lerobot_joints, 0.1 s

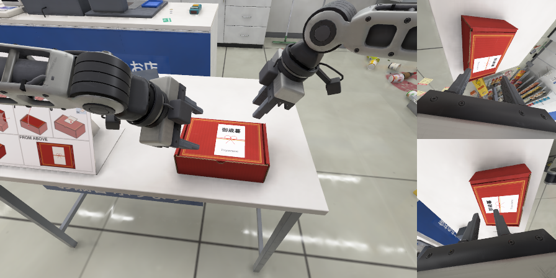R joints 103 33 -104 92 100 -59 -34, 525 -70 974, 24 34 -91, -97 2 -24, 31. L joints 102 49 -105 130 61 -50 -6, 433 70 976, 50 -43 -75, 83 -1 56, 67. Torso joints 386. Base. Head 6 45. Camera 121 8 1261, 70 7 -71, 10 -99 0
{"right_j1.pos": 103.2, "right_j2.pos": 33.3, "right_j3.pos": -103.8, "right_j4.pos": 92.3, "right_j5.pos": 99.9, "right_j6.pos": -58.9, "right_j7.pos": -34.1, "right_grip.pos": 28, "left_j1.pos": 102.4, "left_j2.pos": 49.5, "left_j3.pos": -105.2, "left_j4.pos": 129.6, "left_j5.pos": 60.8, "left_j6.pos": -50.2, "left_j7.pos": -5.8, "left_grip.pos": 61, "t1.pos": 385.9, "forward.pos": 0.0, "left.pos": 0.0, "turn_left.pos": 0.0, "pan.pos": 6.0, "tilt.pos": 45.1}

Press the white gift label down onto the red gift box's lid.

{"right_j1.pos": 108.5, "right_j2.pos": 43.6, "right_j3.pos": -104.1, "right_j4.pos": 102.1, "right_j5.pos": 101.1, "right_j6.pos": -60.9, "right_j7.pos": -34.8, "right_grip.pos": 65, "left_j1.pos": 106.2, "left_j2.pos": 56.5, "left_j3.pos": -105.0, "left_j4.pos": 132.4, "left_j5.pos": 67.5, "left_j6.pos": -50.3, "left_j7.pos": -12.5, "left_grip.pos": 73, "t1.pos": 386.7, "forward.pos": 0.0, "left.pos": 0.0, "turn_left.pos": 0.0, "pan.pos": 5.9, "tilt.pos": 45.1}
